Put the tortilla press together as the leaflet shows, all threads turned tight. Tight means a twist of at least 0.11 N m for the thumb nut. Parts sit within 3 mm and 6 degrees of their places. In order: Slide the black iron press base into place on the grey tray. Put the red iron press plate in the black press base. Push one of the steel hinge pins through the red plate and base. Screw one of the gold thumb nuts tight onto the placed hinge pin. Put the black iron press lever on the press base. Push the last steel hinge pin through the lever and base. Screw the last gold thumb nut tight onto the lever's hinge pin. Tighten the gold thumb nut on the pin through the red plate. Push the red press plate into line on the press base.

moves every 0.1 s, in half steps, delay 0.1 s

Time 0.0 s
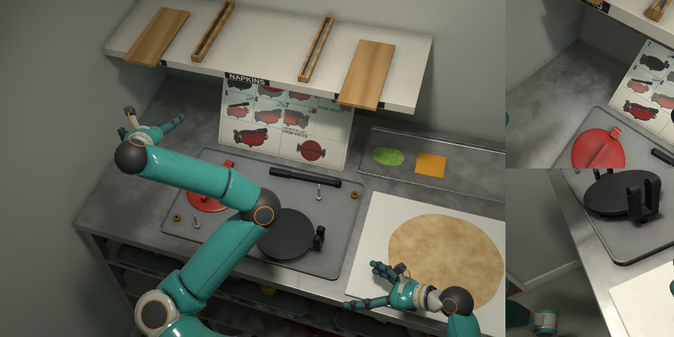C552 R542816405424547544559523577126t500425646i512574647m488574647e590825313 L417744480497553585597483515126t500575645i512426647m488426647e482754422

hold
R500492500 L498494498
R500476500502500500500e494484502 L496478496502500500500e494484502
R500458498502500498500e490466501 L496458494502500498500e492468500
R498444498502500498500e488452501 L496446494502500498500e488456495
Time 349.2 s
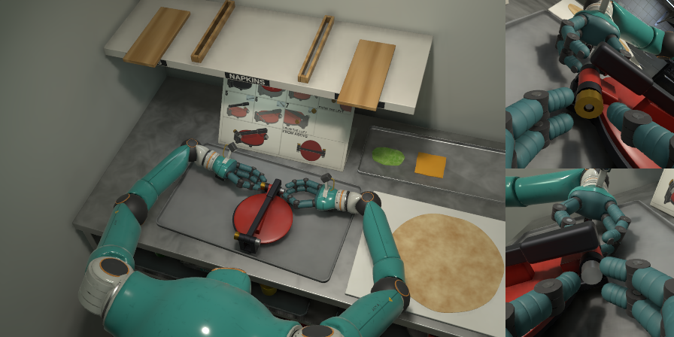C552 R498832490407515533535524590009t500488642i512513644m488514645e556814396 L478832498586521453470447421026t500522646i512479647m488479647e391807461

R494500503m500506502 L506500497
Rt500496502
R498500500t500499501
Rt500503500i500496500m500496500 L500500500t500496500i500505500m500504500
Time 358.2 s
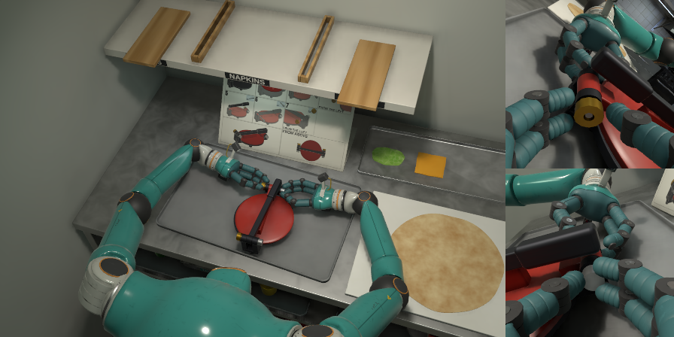C552 R497832490407515533536524590007t500488645i512511646m488512646e555814396 L479832498585520452471441424024t500521645i512481646m488480646e393806461

Lt500495500i500505500m500504500
Lt500501500i500505500m500499500
Lt500493497i500504498m500506498
Lt500485494i500510496m500513496
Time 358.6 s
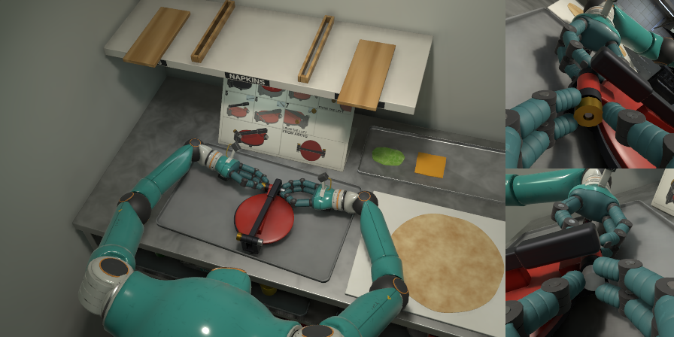C552 R497832490407514533536524590007t500488645i512511646m488512646e555814396 L479832498585520452471441424015t500518645i512487646m488484646e393806461

Lt500481492i500511495m500516494
Lt500484493i500508496m500512495
L498500500510500497500t500484493i500509496m500512495
L498500500523500493500
L498500500529500489500t500483493i500511496m500513495
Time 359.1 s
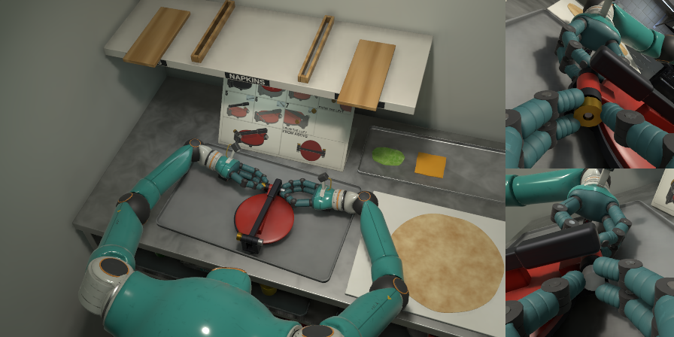C552 R497832490407514533536524590007t500488645i512511646m488512646e555814396 L479832498586521454470449420013t500516645i512487645m488485646e391806461

L498502498529500489500t500481491i500513495m500515494
L498500498529500489500t500479490i500515494m500516493
L498500500531500489500t500478490i500516493m500517493
L498500500531500489500
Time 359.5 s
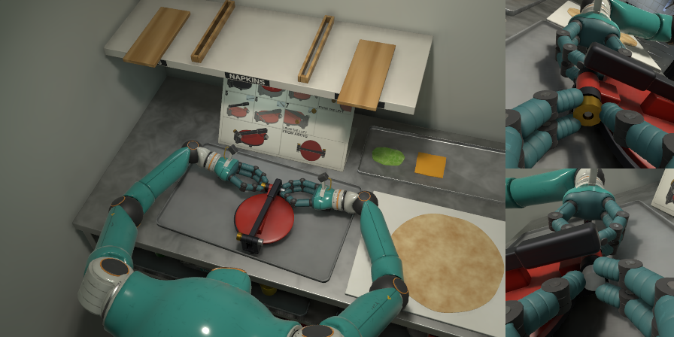C552 R497832490407514533536524590007t500488645i512511646m488512646e555814396 L479832498588524459466470411012t500516645i512487646m488486646e386808459

L498500500529500489500
L498500500521500492500
L500500500
hold
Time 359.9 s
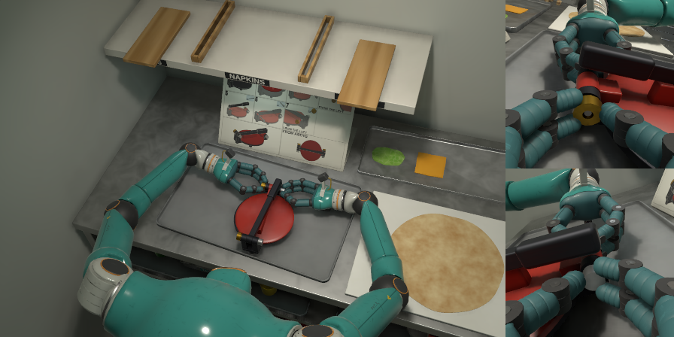C552 R497832490407514533536523590007t500488645i512511646m488512646e555814396 L479832498589524462465485408013t500516645i512486646m488486646e384810458

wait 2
Lt500487495i500511496m500510496
Lt500498499i500502499m500502499
Lt500501500i500499500m500499500
Lt500502500i500498500m500498500
Lt500503500i500497500m500497500
Lt500503500i500497500m500497500
Lt500503500i500497500m500497500
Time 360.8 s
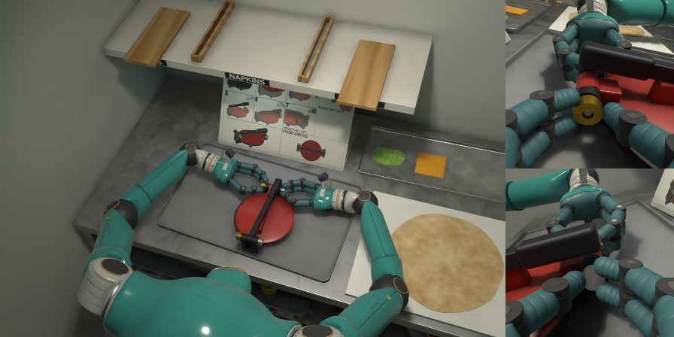C552 R497832490407514533536524590007t500488645i512511646m488512646e555814396 L479832498589524462465486408019t500519645i512483646m488483647e384810458

Lt500501500i500497500m500496500
Lt500501500m500497500
Lt500501500i500498500
hold
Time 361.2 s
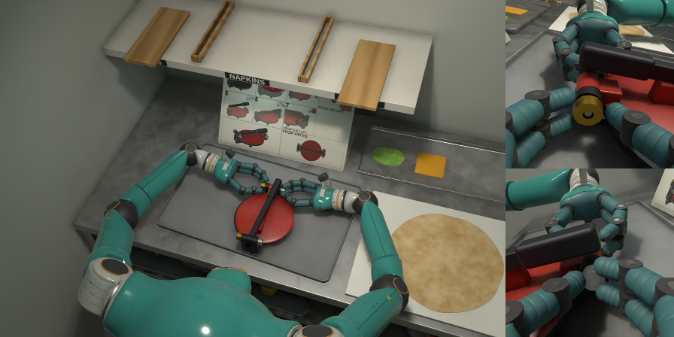C552 R497832490407514533536524590007t500488645i512511646m488512646e555814396 L479832498589524462465486408026t500522645i512479646m488479647e384810458

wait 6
Rt500510496i500494498m500490496
Rt500502500i500499500m500498500
Rt500499500i500501500m500501500
Rt500498500i500502500m500502500
Rt500497499i500504499m500503499
Rt500494500i500506500m500506500
